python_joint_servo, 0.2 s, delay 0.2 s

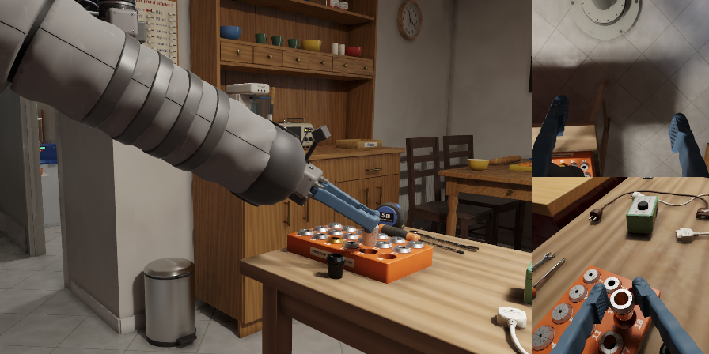R joints 60 22 -67 74 57 -142 -25, 687 -327 97, 35 -79 -50, -91 -41 0, 31. L joints 113 24 -91 110 -103 110 -153, 415 33 298, 0 0 -100, 38 92 0, 124. Camera -67 -685 286, 78 62 -14, 62 -78 1
right.servo_j([1.041, 0.381, -1.171, 1.292, 0.998, -2.474, -0.432])
right.gripper.move(0.031)
left.servo_j([1.977, 0.422, -1.596, 1.914, -1.795, 1.922, -2.663])
left.gripper.move(0.124)

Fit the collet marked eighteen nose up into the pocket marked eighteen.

right.servo_j([1.027, 0.368, -1.219, 1.238, 0.946, -2.380, -0.445])
right.gripper.move(0.021)
